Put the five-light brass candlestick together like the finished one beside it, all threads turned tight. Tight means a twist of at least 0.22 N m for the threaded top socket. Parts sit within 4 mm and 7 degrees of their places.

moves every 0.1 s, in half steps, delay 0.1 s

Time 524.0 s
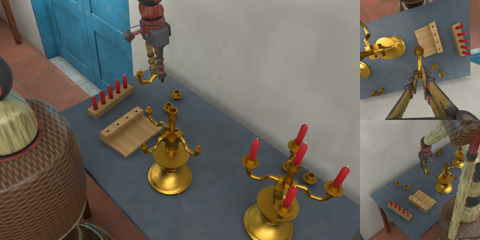C544 R492664473510599504461500592011e423522427

R521534465498572502500
R521540465498572500500
R521540467500572498500
R521536467499572496500
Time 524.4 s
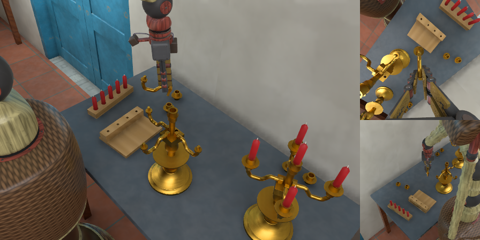C544 R497673466510600499514500599011e430526429

R521528467499572496500
R519520467497572497500
R519516467497572497500
R520510469497572495500
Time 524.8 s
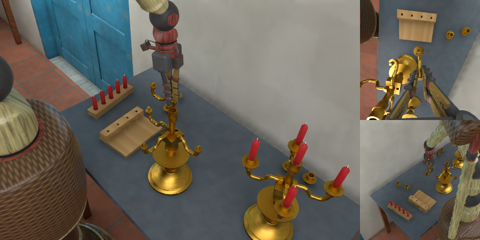C544 R502679459509599492564500577011e436530431

R520502471495572495500
R520496471493572495500
R518492469491572496500
R518488471491570496500
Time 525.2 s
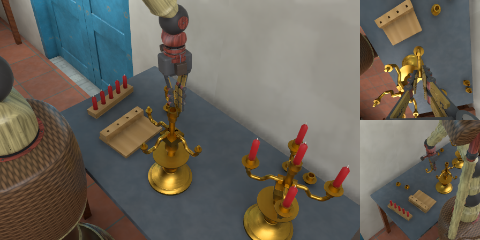C544 R506679453505598483595501533011e440533431

R518484471491570498500
R516480472490572500500
R518478471490572500500
R519478473488570501500
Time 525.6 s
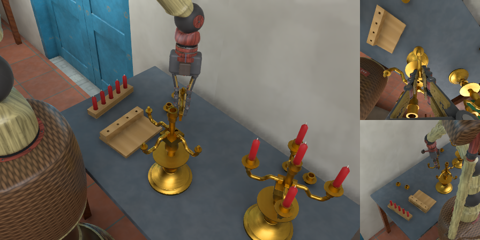C544 R510676447494597476598501479011e446536431

R516480472490570502500
R509484467491570504500
R499488461493566506500
R488498464495542503500
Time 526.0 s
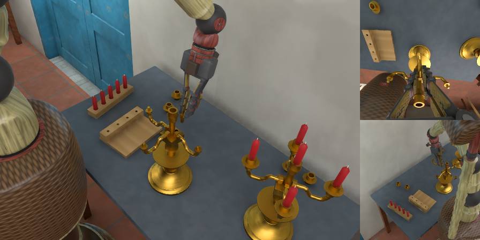C544 R513673441480595476578501437011e451538429

R479506472498516500500
R480506484498504500500
R488502492
R495500497
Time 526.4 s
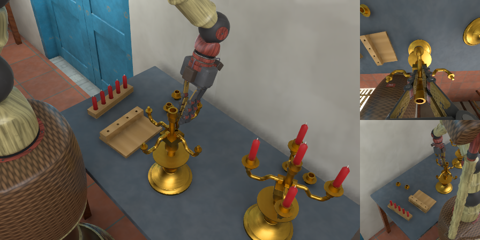C544 R510674435475594477569500427011e453538426

R498500498
hold
R496496499
hold
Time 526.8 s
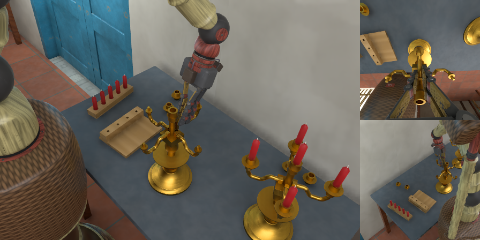C544 R510675435475594477569500427011e453539426

hold
hold
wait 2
R496496501
hold
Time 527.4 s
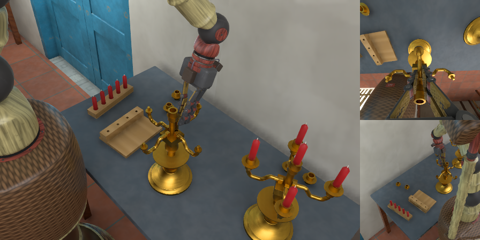C544 R510675435475594477569500427011e453539426

hold
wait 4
R498500500500502498500
R498504500
R498506498500500500500
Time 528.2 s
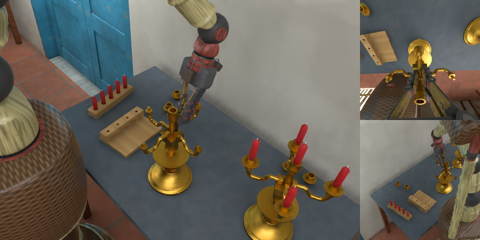C544 R509675436476594477568500427011e453539426

R498508498
R498508500
R498508500
R498508498
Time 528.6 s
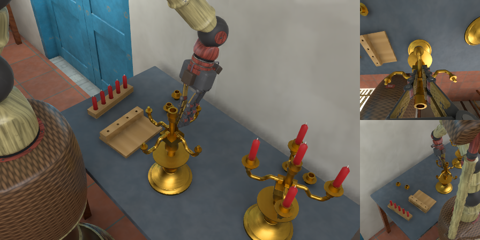C544 R510677436475594477568500427011e454540426

R498506498
R498506498
R498508500
R498508500
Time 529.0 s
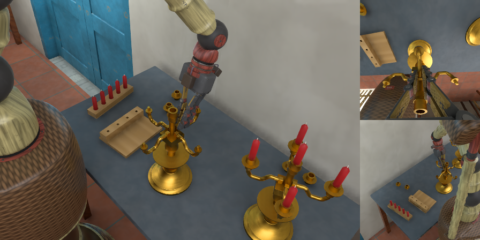C544 R509680436475594477568500427011e455541427

R498508498
R498504498
R498496498
hold
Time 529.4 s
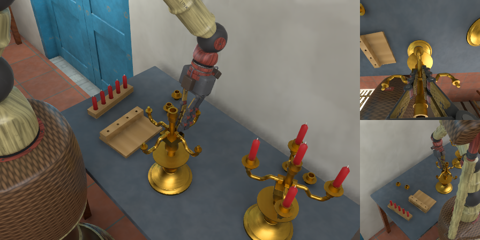C544 R509682436475594477568500427011e456542427

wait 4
R498496500500500500514
hold
R498496498
hold
hold
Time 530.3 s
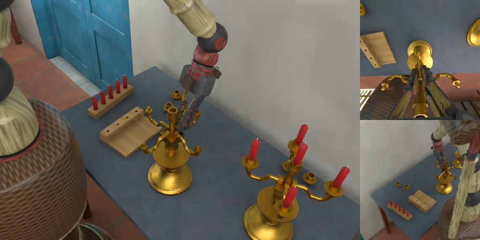C544 R510682436475594477568500427017e456542427

hold
hold
R498498500
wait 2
R498492500
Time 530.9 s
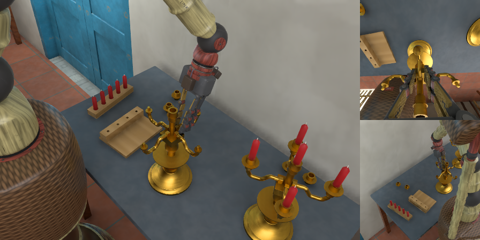C544 R510682435475594477568500427025e456542427

R508474508
R516452517
R516424517
R508406510
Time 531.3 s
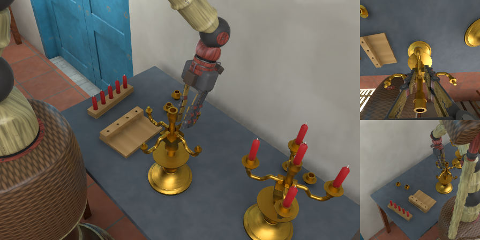C544 R512677437475594477568500427025e455540427

R503398505
R498404500
R498426500
R498452500
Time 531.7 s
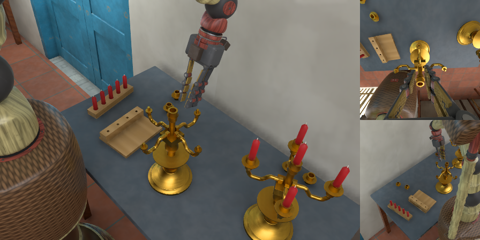C544 R513656439476594477568500427025e447532425

R500474500
R500484498
hold
R496494499
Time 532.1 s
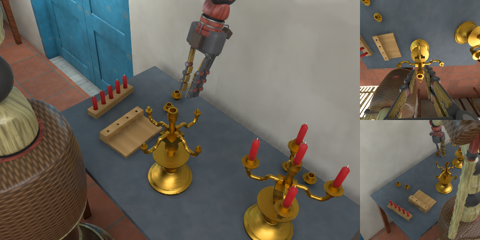C544 R513649439476594477568500427025e445530424

hold
hold
hold
B499498500
B498492500
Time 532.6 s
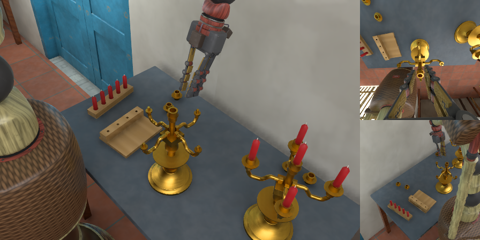C544 R513649439475594477568500427025e445530424

B496484500
B493476500
B490469500
B488462500
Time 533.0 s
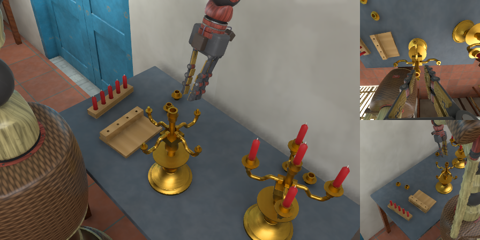C544 R516649432475594477568500427025e449530414

B487456500
B486452500
B485449500
B485447500
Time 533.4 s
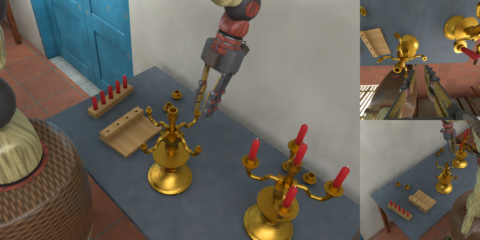C544 R524649412475594477568500427025e457530395

B484446500
B484447500
B485449500
B487453500
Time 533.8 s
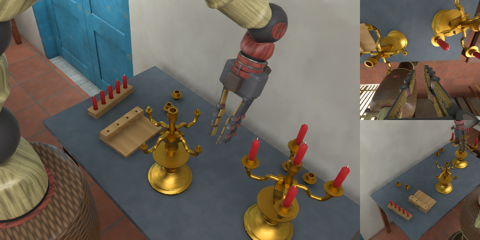C544 R533649390475594477568500427025e466530373

B488459500
B489465500
B491471500
B494478501
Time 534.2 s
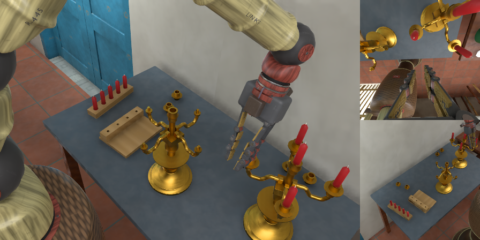C544 R541649373475594477568500427025e472530357

B496487500
hold
hold
hold
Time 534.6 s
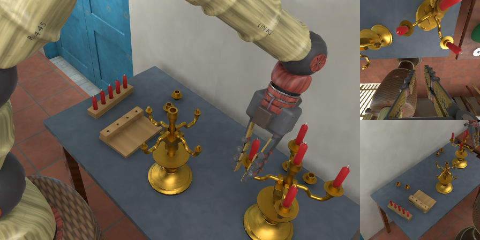C544 R542649369475594477568500427025e474530354

hold
hold
R512486516502486500522
R526474541502472498500
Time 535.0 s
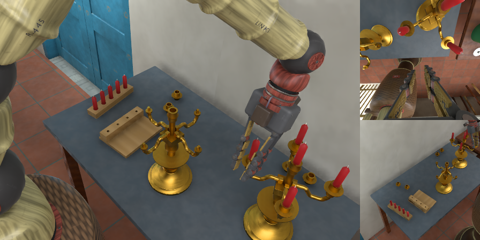C544 R542649369475594477569500428025e474530355

R541464563503458497500
R548462577503448497500
R551468583503444497500
R552478587503444497500
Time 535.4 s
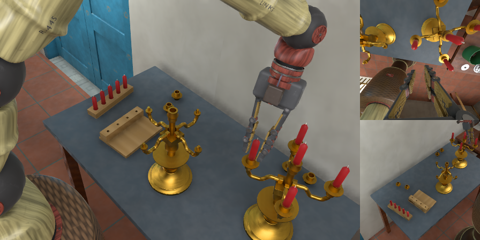C544 R552642384486595472589500455032e476533363

R553496589504444499500
R549514589504446499500
R544532586502450500500
R539544583502454498500
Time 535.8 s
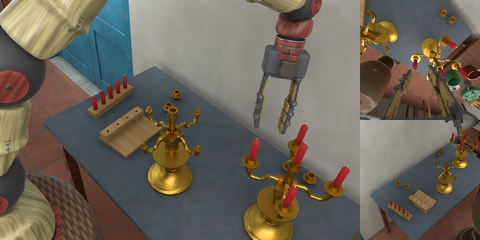C544 R563642401496595470599501490047e480538371

R536558578502456498500
R536566570500458498500
R542572558498460498500
R548576551497460497500
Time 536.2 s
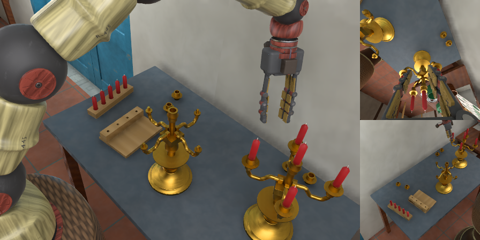C544 R573656421508595470596501527047e489552385

R554580539499462496500
R560582528499462496500
R565580516497462497500
R567580507497462495500
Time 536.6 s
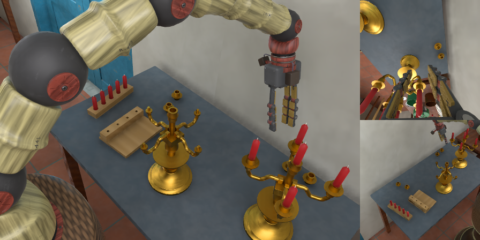C544 R585674429517594471584501554047e497567392

R569582499498464492500
R570580492498466492500
R571578488497466495500
R573578488497466495500
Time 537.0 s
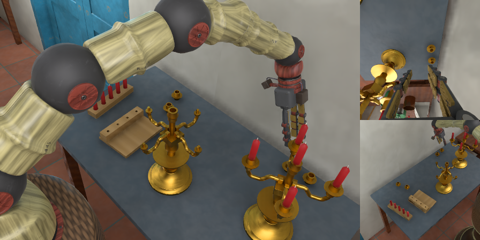C544 R600691430528592474567501574047e504582393

R573580488498466492500
R571578488500468492500
R565576489500470492500
R557572489500472492500
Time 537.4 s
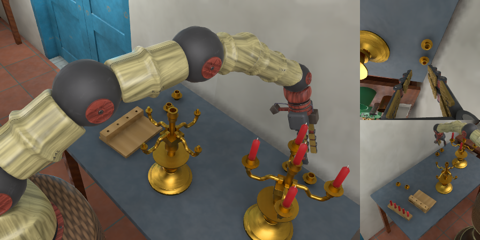C544 R616709429537591480547501588047e512599392

R537558492501482494500
R517538494501492496500
R503520495
R499510496500498498500
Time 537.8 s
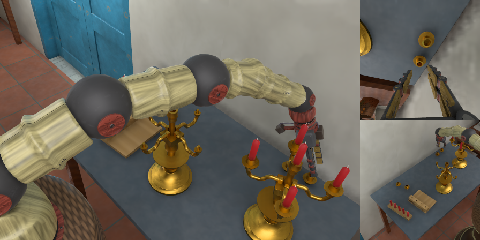C544 R624721428542589483537500593047e514608391

R500502498
hold
hold
hold
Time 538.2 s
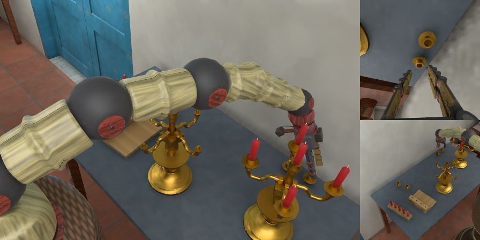C544 R624722428542589483536500593047e514609391

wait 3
R497496497
R497496495
hold
hold
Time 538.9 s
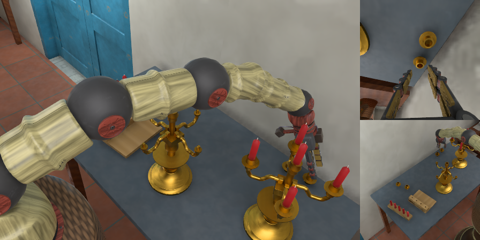C544 R624722427542589483536500593047e515609391

hold
R498510498
R497524497502500500500
R495530497
R498520498500500500460
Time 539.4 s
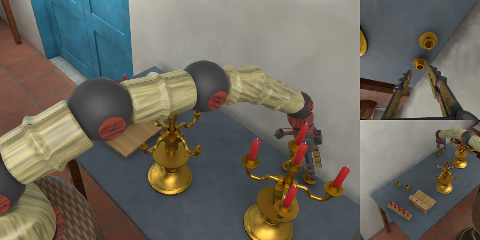C544 R624726427542589484536500593047e515613391

R498510498500500500460
R496502499500500500460
hold
hold
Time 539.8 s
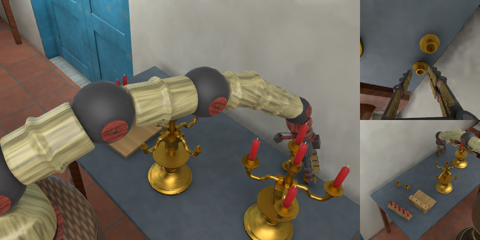C544 R624729427542589484536500593047e515615391

R498496498500500498460
R498496498500500498460
hold
hold
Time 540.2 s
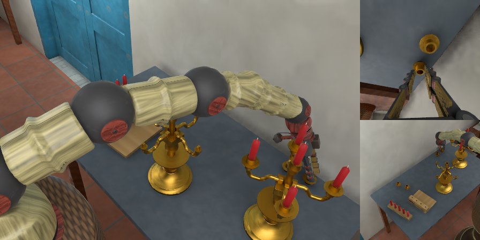C544 R624729427542589483536500593027e515615391

hold
hold
R493470497
R484446500
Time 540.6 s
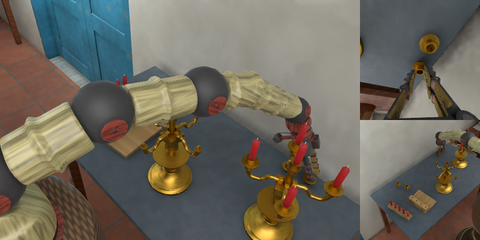C544 R624729427542589483536500593026e515615391

R459432507
R428438510500500500500
R413442514500500498500
R407448515498500498500
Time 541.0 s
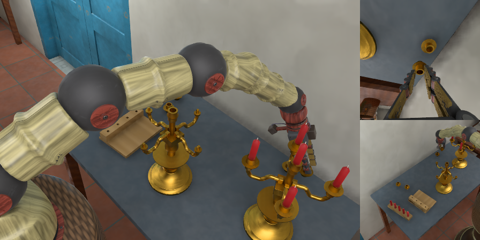C544 R613716429544589485536499593026e507592392

R407452513496500499500
R408450511498502498500
R409446504
R409444496498500500500
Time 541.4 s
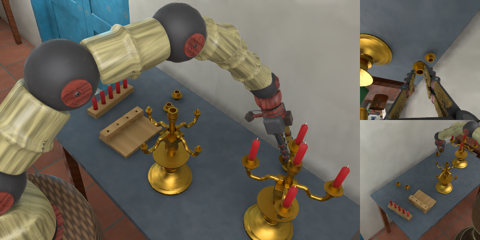C544 R593705432546587484536499593026e495575393

R411442489498500500500
R414442481498502500500
R418440473498502500500
R421440467
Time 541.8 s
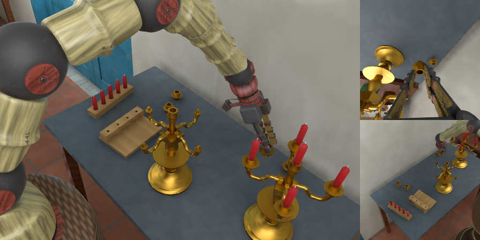C544 R576695430546587483536499593026e485563391

R423438460
R425438458
R423438460
R422440462
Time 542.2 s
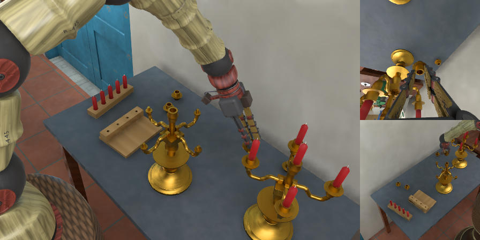C544 R559682423547587483536499593026e472548383

R420442465499500504500
R419442467
R418442471501502504500
R416444474501502504500
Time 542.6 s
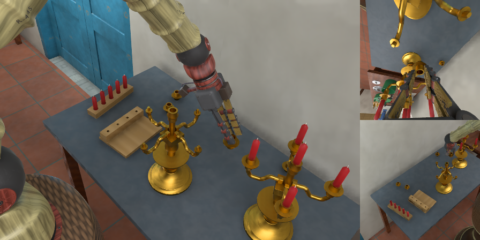C544 R542670416546587484535499594026e458536373

R417448476
R423458478499502506500
R447482485
R474504492
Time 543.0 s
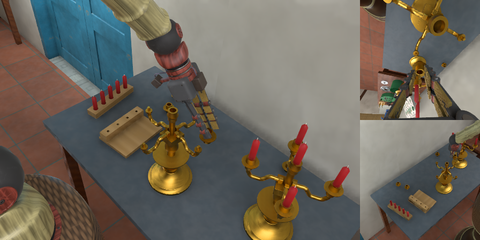C544 R522659410543589484536499593026e443526362

R488512494
R495504497
R495498497
hold
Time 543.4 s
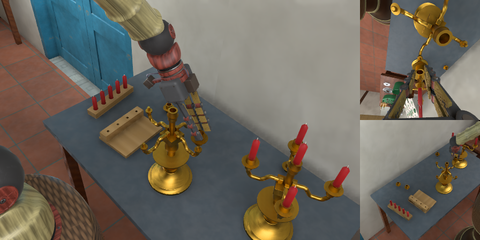C544 R520661410542589483536500593026e443527362

hold
hold
hold
hold
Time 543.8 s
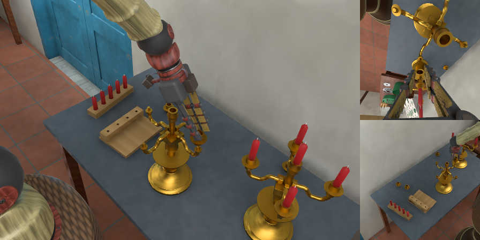C544 R519661410542589484536500593026e443527362

hold
R503498495
hold
hold
